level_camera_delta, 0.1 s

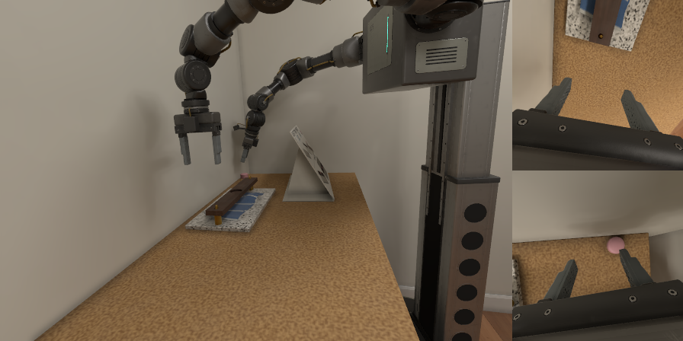R -78 217 1327, -36 92 19, 14 -15 98, 66. L -152 109 684, -1 100 0, 96 1 -26, 78. Base. Camera 339, -2 21 98, 100 8 0

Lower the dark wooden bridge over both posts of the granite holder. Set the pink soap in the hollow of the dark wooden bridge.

R496532523493506503500 L492501467500500500500 B500500500
